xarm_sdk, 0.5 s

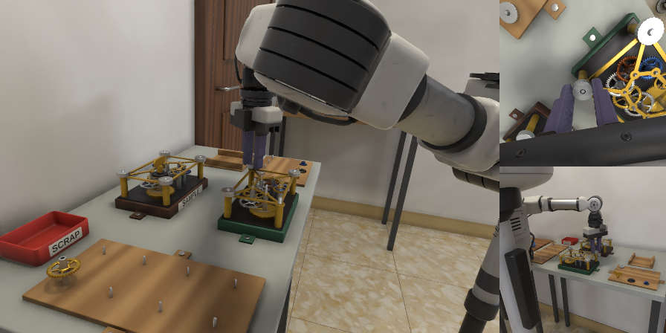R 637 -108 84, 0 0 -100, -85 52 0, 23. Base. Camera 470 513 294, 25 -91 -33, -96 -29 6
arm.set_servo_cartesian([637.2, -107.9, 83.6, 180.0, 0.0, -121.6])
arm.set_gripper_position(181)
base.move(0.0, 0.0, 0.0)

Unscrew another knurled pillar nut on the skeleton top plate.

arm.set_servo_cartesian([637.5, -108.2, 84.0, 180.1, 0.0, -98.8])
arm.set_gripper_position(297)
base.move(-0.1, -0.1, 0.0)
